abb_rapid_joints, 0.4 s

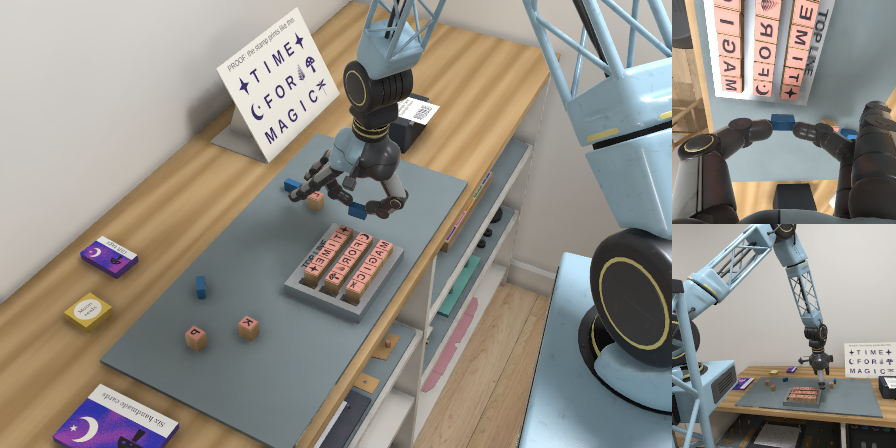R joints 45 45 5 116 -5 13 -35, 526 -396 85, 11 -5 -99, 99 -3 12, 24, tips 0 -26 158, 30 110 169, 0 21 160, -30 106 170. Torso joints 663. Base. Camera 199 599 996, 26 -69 -67, -94 -35 0
MoveAbsJ [45.2,44.7,4.7,115.6,-5.3,12.9,-34.9], vmax, fine, tool0;
g_MoveTo 24.1;
Set_thumb [0.0,-26.4,157.8];
Set_index [30.3,110.2,168.8];
Set_middle [0.0,21.0,160.2];
Set_ring [-30.3,106.1,170.5];
Set_torso [662.7];
Set_base [0.0,0.0,0.0];

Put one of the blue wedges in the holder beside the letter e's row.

MoveAbsJ [30.3,42.0,-0.1,124.2,0.0,4.1,-24.1], vmax, fine, tool0;
g_MoveTo 9.6;
Set_thumb [0.0,-24.4,156.9];
Set_index [30.3,114.4,165.2];
Set_middle [0.0,17.4,158.2];
Set_ring [-30.3,106.4,170.4];
Set_base [0.0,-0.1,0.0];
